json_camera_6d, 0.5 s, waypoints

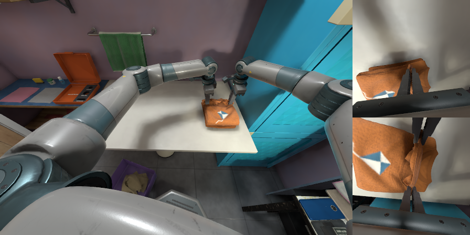R 356 -103 775, 9 56 82, 1 -83 56, 6. L 203 -105 775, 19 55 82, 0 -83 55, 7. Base. Head 18 50. Camera 601, 0 -64 -77
{"right": {"position": [0.356, -0.103, 0.775], "rotation": [-0.996, 0.047, 0.080, 0.006, -0.828, 0.560], "gripper": 0.006}, "left": {"position": [0.203, -0.105, 0.775], "rotation": [-0.982, 0.103, 0.159, 0.003, -0.832, 0.555], "gripper": 0.007}, "base": [0.000, 0.000, 0.000], "head": [0.313, 0.874]}

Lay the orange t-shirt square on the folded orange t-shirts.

{"right": {"position": [0.356, -0.103, 0.780], "rotation": [-0.995, 0.054, 0.081, 0.001, -0.823, 0.568], "gripper": 0.004}, "left": {"position": [0.203, -0.104, 0.780], "rotation": [-0.982, 0.108, 0.157, -0.001, -0.828, 0.561], "gripper": 0.004}, "base": [0.000, 0.000, 0.000], "head": [0.313, 0.874]}
